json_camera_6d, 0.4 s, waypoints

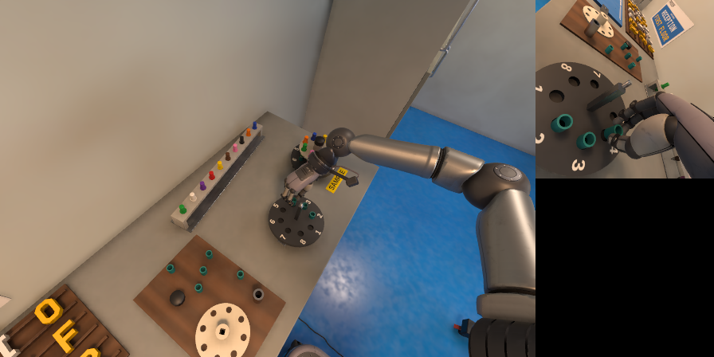R 75 58 674, -11 62 78, -90 27 -34, 9, tips 13 29 104, 20 52 105, 5 50 105, -9 36 48. Base. Camera 630, 8 -61 -79
{"arm": {"position": [0.075, 0.058, 0.674], "rotation": [0.422, 0.738, -0.526, -0.901, 0.274, -0.337], "gripper": 0.009, "thumb": [0.013, 0.029, 0.104], "index": [0.020, 0.052, 0.105], "middle": [0.005, 0.050, 0.105], "ring": [-0.009, 0.036, 0.048]}, "base": [0.000, 0.000, 0.000]}

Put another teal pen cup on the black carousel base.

{"arm": {"position": [0.074, 0.064, 0.683], "rotation": [0.421, 0.739, -0.525, -0.900, 0.268, -0.343], "gripper": 0.000, "thumb": [0.013, 0.035, 0.102], "index": [0.019, 0.048, 0.104], "middle": [0.005, 0.047, 0.104], "ring": [-0.009, 0.036, 0.048]}, "base": [0.000, 0.000, 0.000]}
